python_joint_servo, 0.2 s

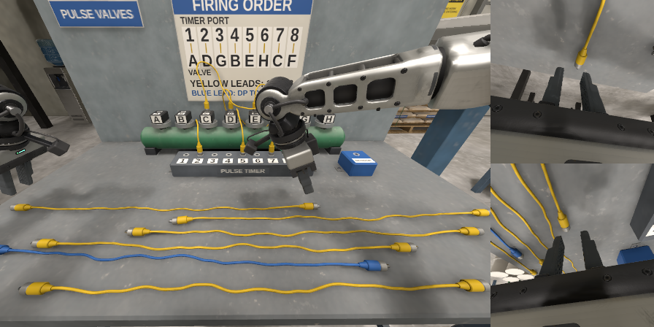R joints 119 18 -115 91 -73 98 -27, 448 -141 70, 1 -42 -91, 100 1 0, 26. L joints 126 67 -125 84 -101 96 -78, 444 532 69, -1 42 -91, -100 -1 1, 26. Torso joints 283. Base. Head 0 32. Camera 128 0 327, 85 0 -53, 0 -100 0
right.servo_j([2.077, 0.319, -2.003, 1.593, -1.277, 1.717, -0.465])
right.gripper.move(0.026)
left.servo_j([2.203, 1.173, -2.189, 1.472, -1.760, 1.672, -1.364])
left.gripper.move(0.026)
torso.move(0.283)
base.move(0.000, 0.000, 0.000)
head.move(0.001, 0.565)

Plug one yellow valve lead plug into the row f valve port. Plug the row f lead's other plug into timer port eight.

right.servo_j([2.073, 0.316, -2.005, 1.583, -1.279, 1.717, -0.472])
left.servo_j([2.196, 1.167, -2.190, 1.464, -1.758, 1.667, -1.365])
base.move(-0.017, 0.000, 0.000)
